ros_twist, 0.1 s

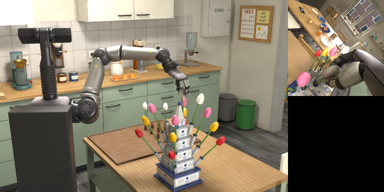R 106 -602 410, -8 -12 -99, -79 -60 14, 26, tips 13 17 105, 20 54 106, 5 57 106, -8 36 50. Base. Camera -1372 -389 833, 96 -2 -28, -2 -100 -1

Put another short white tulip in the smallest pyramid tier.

twist: {linear: {x: 0.006, y: -0.004, z: 0.029}, angular: {x: 0.00, y: 0.00, z: 0.00}}
gripper: {position: 0.030}
thumb: {thumb_x: 0.000, thumb_y: -0.012, thumb_z: -0.002}
index: {index_x: 0.003, index_y: 0.013, index_z: 0.001}
middle: {middle_x: 0.000, middle_y: 0.014, middle_z: -0.002}
ring: {ring_x: 0.000, ring_y: 0.000, ring_z: 0.000}
cmd_vel: {linear: {x: 0.000, y: 0.000}, angular: {z: 0.00}}
